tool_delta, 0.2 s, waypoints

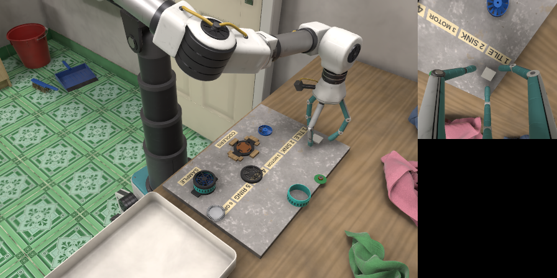R 314 742 793, 0 100 0, 65 0 76, 62, tips 0 -38 200, 33 19 200, -32 19 200. Base. Camera 782, 0 69 73, 100 1 0

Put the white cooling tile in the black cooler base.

R501502513500500500501t500500500i500500500m500500500 B500500500
